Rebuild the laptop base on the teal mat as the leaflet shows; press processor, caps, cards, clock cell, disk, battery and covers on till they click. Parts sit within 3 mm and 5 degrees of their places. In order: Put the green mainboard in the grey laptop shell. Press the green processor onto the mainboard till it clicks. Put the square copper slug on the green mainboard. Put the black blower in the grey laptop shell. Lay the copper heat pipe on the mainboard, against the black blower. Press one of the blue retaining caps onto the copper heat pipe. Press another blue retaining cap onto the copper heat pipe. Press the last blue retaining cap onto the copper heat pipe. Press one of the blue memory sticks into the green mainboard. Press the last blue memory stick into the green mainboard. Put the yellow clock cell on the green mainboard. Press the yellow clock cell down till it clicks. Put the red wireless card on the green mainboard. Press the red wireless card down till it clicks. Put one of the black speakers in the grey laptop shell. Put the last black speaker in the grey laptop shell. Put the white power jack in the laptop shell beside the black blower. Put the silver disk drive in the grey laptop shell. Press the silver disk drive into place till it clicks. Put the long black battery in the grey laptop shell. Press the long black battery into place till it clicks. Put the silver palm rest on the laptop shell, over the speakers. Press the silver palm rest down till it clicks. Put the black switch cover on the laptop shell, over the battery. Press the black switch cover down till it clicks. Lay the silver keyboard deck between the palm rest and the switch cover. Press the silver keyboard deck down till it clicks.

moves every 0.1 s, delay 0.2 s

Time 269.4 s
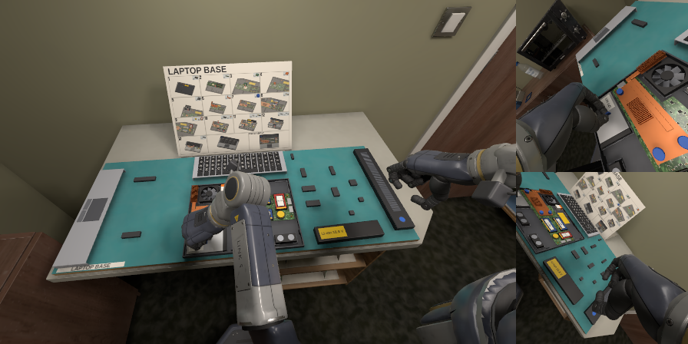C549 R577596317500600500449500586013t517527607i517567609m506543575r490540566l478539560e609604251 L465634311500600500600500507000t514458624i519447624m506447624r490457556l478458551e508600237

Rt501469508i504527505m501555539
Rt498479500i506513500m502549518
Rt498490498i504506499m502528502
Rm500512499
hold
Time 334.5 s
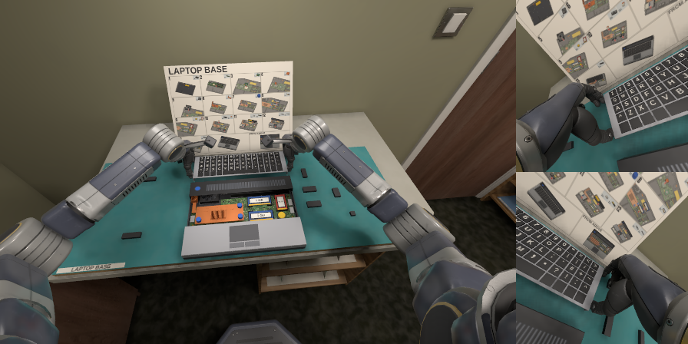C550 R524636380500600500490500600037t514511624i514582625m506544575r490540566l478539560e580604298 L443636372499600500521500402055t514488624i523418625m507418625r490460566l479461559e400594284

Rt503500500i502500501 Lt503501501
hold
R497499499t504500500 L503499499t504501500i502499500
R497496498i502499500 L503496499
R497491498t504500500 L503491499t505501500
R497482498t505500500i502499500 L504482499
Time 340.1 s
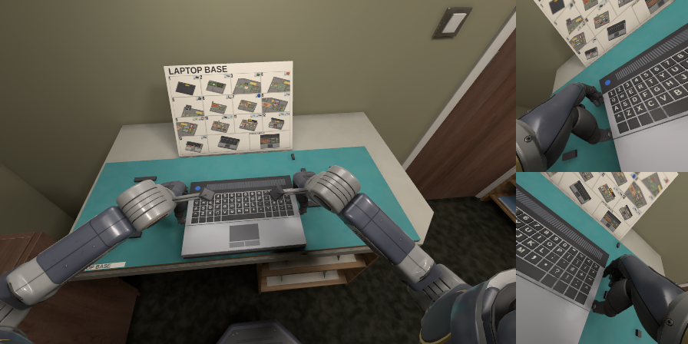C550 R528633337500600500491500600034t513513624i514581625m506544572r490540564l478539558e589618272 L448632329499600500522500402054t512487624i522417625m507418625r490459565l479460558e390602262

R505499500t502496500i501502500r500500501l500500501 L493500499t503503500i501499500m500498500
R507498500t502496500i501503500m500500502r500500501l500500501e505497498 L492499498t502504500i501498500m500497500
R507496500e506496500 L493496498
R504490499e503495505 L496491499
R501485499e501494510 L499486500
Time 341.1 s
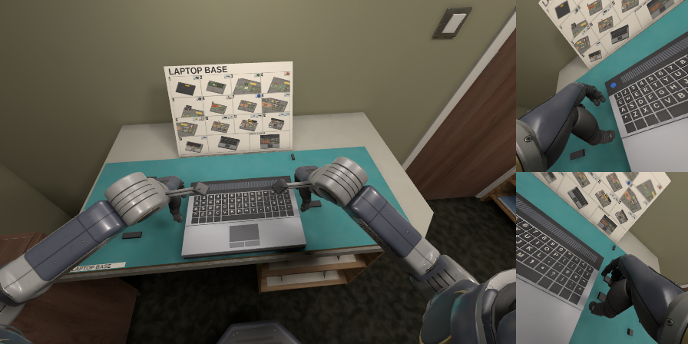C550 R528627337500600499490501600039t515509624i515584625m506544574r490540566l479539559e590615277 L448627329500600500521500402061t515491624i524416625m507415625r490459565l479460559e389600264

R496505498 L504505499
R499505499 L501505499
R500504499 L500504499
R501504499 L500504499
R501504499 L500504499
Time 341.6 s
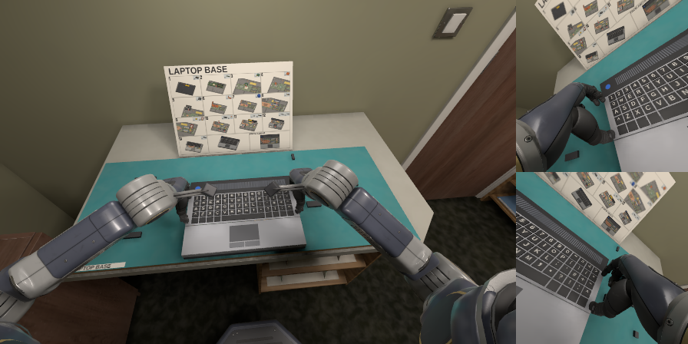C550 R525629337500600499490501600039t515509624i515584625m506544574r490540566l479539559e588616277 L450629329500600500521500402061t515491624i524416625m507415625r490459565l479460559e390601265

R500505499 L500504499
R500506499i500501501 L500505500
Rt500499501
Li500499500
Rt500498501 L501504499
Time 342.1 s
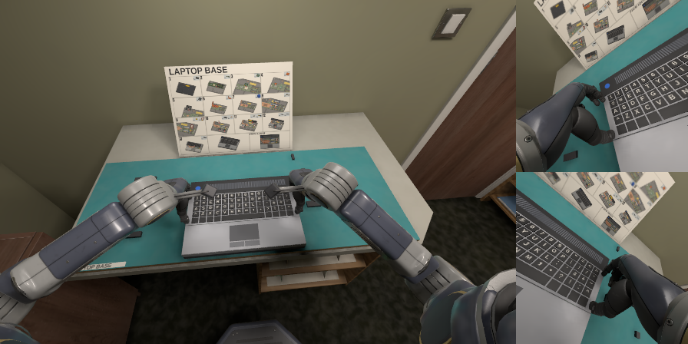C549 R525630337500600501490499600039t515510624i515584626m506544574r490540566l479539559e588617276 L450630330500600500521500402061t515491624i524416625m507415625r490459565l479460559e391602265

Ri500501500
R501505499t500493500i500506500 Lt501504500i500495500m500496500
R500500499t500482499i500517499 L500499499t501514500i500485500m500488500
R501492499t500478498i500521498 L500491499t501519499i500483499m500486500
R503478498t500488499 L497477498500501500500t500513499i500484498e495488507
R508465495501498500500t500498500i500502500 L492466494500503500500t500504500i500496500e491483505
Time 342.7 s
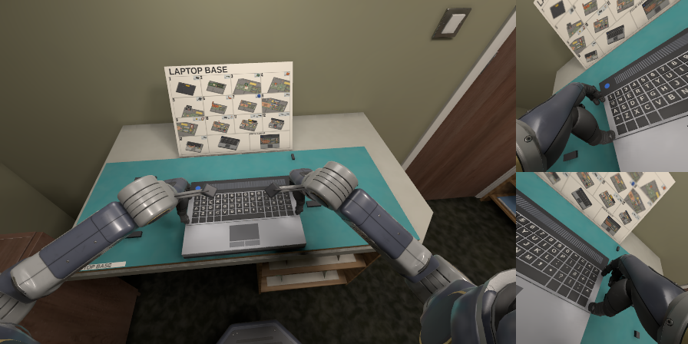C549 R525629337500600500490500600055t515499625i515595626m506544574r490540566l479539559e588616278 L450629329500600500521500402077t515499625i524406626m507408625r490459565l479460559e391601265

R521467490501496500500t500503501i500496501 L481468486501506500500t500498501i500501501e484486485
R535474487500495500500i500495501 L470474480500509500500i500504501
R542479485500494500500t500502500e524496474 L464479477500511500500
R543483485500493500500e522497469 L463483477500512500500
R541486486499493500500e517498470 L464485479500511500500
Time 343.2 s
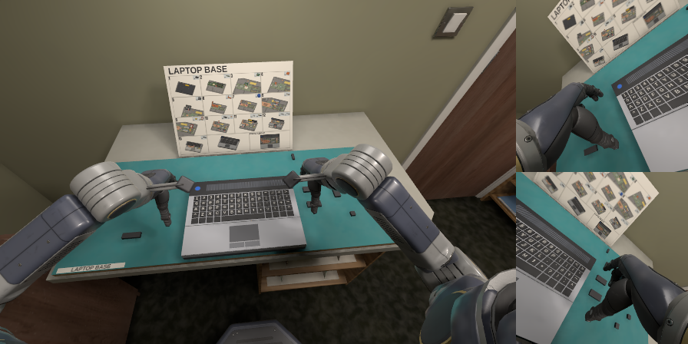C550 R537614333500600500484500599063t515493624i515599625m506544574r490540566l479539559e596611274 L440614323500600500510500401090t515506625i524401625m507401625r490459565l479460559e382595252

R537488488499494500500e513498474 L468487481500510500500
R527491491500496499500 L477491486500507500500
R517494494500498499500 L486494492500504500500
R508497497 L493497496
hold
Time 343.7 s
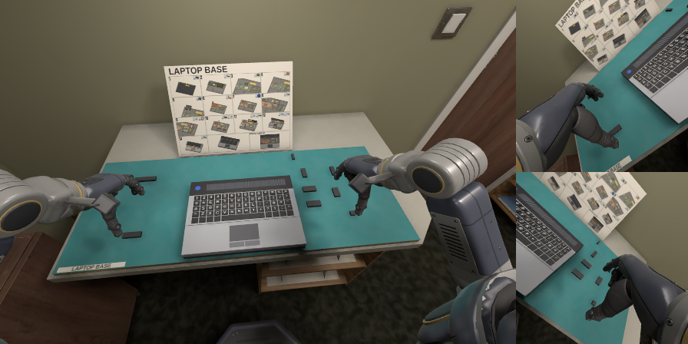C549 R555608327500600501474500597062t515494624i515599625m506544574r490540566l479539559e602611263 L423608314500600501493501400090t515506625i524401625m507401625r490459565l479460559e379594232

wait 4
R500500499 L500500499
hold
hold
L500500499
hold
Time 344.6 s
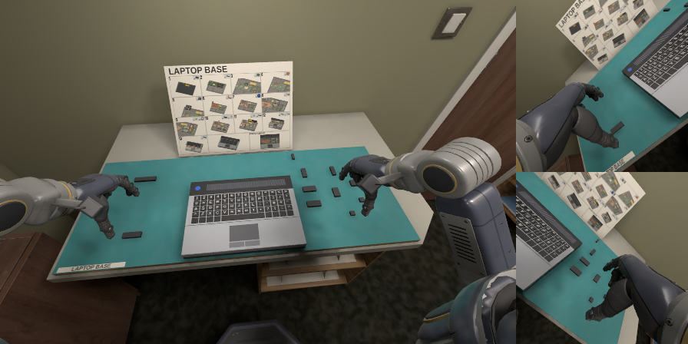C550 R556607326500600500474500597062t515494624i515599625m506544574r490540566l479539559e603611262 L422608313500600500492500400090t515506625i524401625m507401625r490459565l479460559e380594231

hold
hold
hold
L500500499500501500500
hold
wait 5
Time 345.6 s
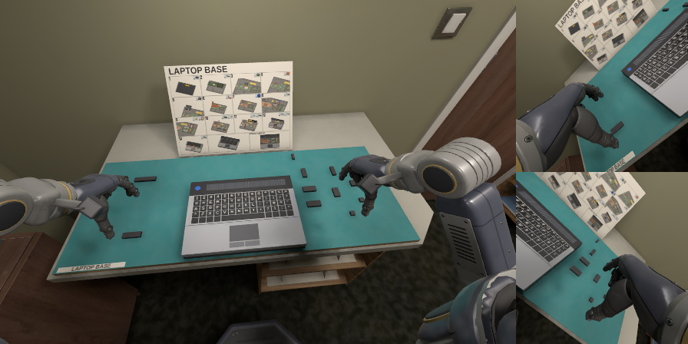C550 R556607326500600500474500597062t515494624i515599625m506544574r490540566l479539559e603611262 L422608313500600500491500400090t515506625i524401625m507401625r490459565l479460559e380594231

hold
hold
hold
hold
hold
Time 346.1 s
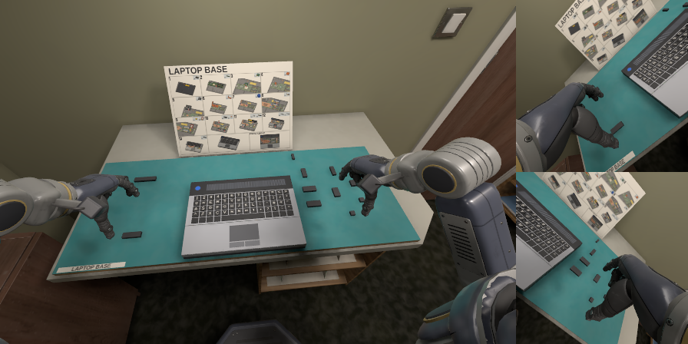C550 R556607326500600500474500597062t515494624i515599625m506544574r490540566l479539559e603611262 L422608313500600500492500400090t515506625i524401625m507401625r490459565l479460559e380594231

done
